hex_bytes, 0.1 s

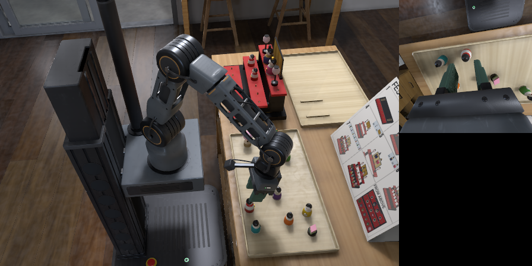R 113 864 592, -24 97 -2, -8 0 100, 35. Base. Camera 962, -4 72 70, 100 6 0

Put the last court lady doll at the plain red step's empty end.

80180386880C7FF7D29FD800800800
